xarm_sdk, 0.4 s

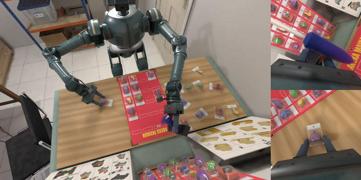R 491 -273 867, 23 55 -81, 92 -39 -1, 48. L 808 63 1000, 89 -33 -30, -38 -20 -90, 43. Base. Camera 941 -120 1661, -51 9 -86, 24 97 -5
right.set_servo_cartesian([491.4, -273.1, 867.4, -179.6, -36.3, 66.9])
right.set_gripper_position(371)
left.set_servo_cartesian([808.2, 63.1, 1000.3, -108.7, -17.9, -104.4])
left.set_gripper_position(336)
base.move(0.0, 0.0, 0.0)

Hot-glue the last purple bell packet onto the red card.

right.set_servo_cartesian([493.0, -268.3, 906.7, -179.7, -36.4, 66.2])
right.set_gripper_position(346)
left.set_servo_cartesian([807.5, 101.3, 1000.9, -108.7, -17.9, -104.5])
left.set_gripper_position(315)
base.move(0.0, -0.1, 0.0)
